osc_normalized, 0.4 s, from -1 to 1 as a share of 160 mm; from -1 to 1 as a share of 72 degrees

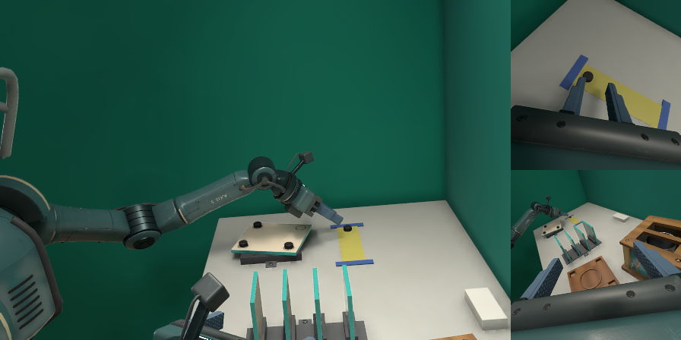R 435 -337 232, 63 72 -29, 74 -67 -5, 110. L 734 373 50, 76 3 -65, 6 -100 3, 32. Base. Camera 358 -950 625, 15 94 -31, 98 -19 -11

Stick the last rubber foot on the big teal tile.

[0.000, 0.000, 0.000, 0.000, 0.000, 0.000, -1.00, 0.151, 0.059, -0.087, 0.001, -0.001, 0.013, 0.42, 0.000, 0.000, 0.000]
